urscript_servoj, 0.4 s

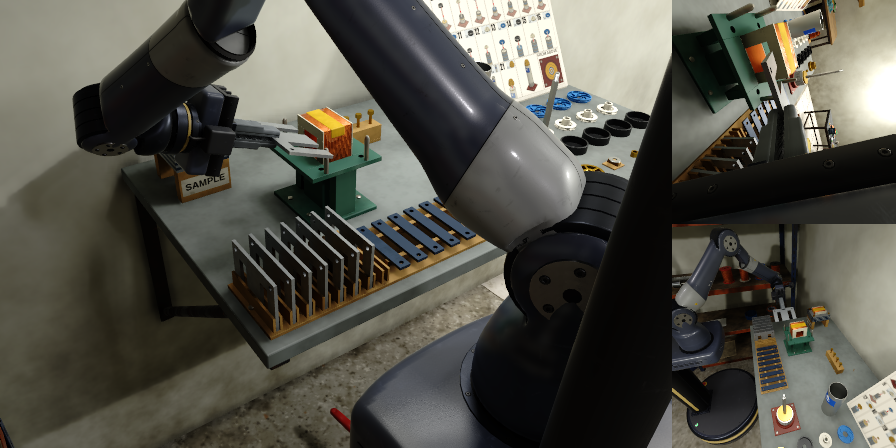R joints -29 56 71 -56 98 45, 531 48 175, 0 -94 -35, 0 -35 94, 5. Torso joints 525. Base. Camera -153 405 566, 67 -47 -58, -56 -83 1
servoj([-0.4980, 0.9783, 1.2401, -0.9790, 1.7129, 0.7861])
rq_move(244)
set_torso([0.525])
set_base([0.000, 0.000, 0.0000])

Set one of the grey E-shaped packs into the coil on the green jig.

servoj([-0.4803, 1.2327, 1.0108, -1.2022, 1.8946, 0.7541])
rq_move(254)
set_base([0.000, 0.000, -0.0001])
